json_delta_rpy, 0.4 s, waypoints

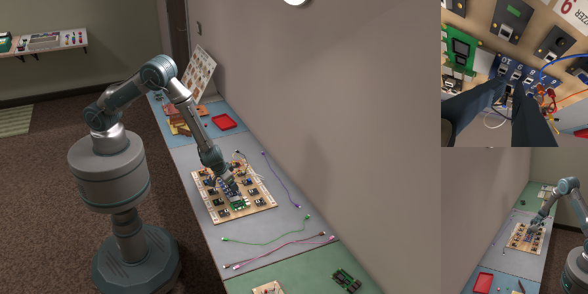R 341 -492 44, 43 -1 -90, 19 98 8, 16. Base. Camera -439 -1294 1063, 54 60 -58, 73 -68 -3

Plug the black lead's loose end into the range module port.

{"arm": {"position": {"x": -3.6, "y": 7.3, "z": 63.6}, "rotation": {"roll": -2.8, "pitch": 4.0, "yaw": 5.0}, "grip": 0.30}, "base": {"forward": -0.1, "left": 0.0, "turn_left": 0.0}}
